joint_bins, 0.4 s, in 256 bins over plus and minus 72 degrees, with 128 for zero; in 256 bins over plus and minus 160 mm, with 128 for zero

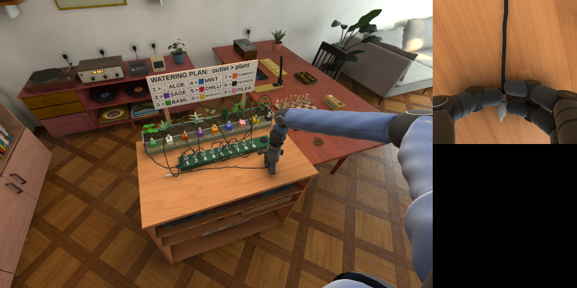R joints 68 47 -97 81 -66 -13 133, 761 -413 1, -1 -3 -100, 98 -18 0, 2, tips 0 -15 157, 15 8 158, -15 12 159. Torso joints 904. Base. Camera 136 -19 920, 68 -9 -73, -14 -99 0

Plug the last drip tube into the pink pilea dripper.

129 129 129 130 126 128 129 0 128 131 128 128 125 127 128 125 128 128 128 128 128
